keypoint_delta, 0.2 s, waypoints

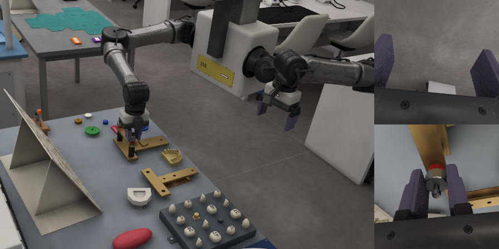R -89 842 1266, 0 100 0, 89 0 45, 24. L 345 602 1082, 0 100 0, -68 0 74, 94. Base. Camera 948, 7 52 85, 99 -13 0

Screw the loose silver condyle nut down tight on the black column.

R500501501520500520480500480 L500500500 B500500500
